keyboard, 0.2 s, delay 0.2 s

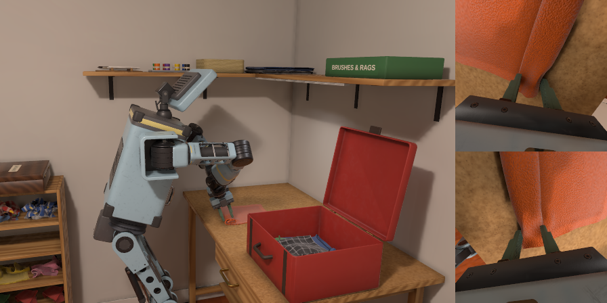R 11 739 1888, 31 95 8, 91 -32 25, 37. L -19 740 2066, 26 96 7, -93 27 -26, 39. Base. Camera 767, 0 21 98, 100 -2 0

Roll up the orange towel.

R> d2 r1 w1 k1 j5 x3 L> d2 r1 w2 k1 j4 x2
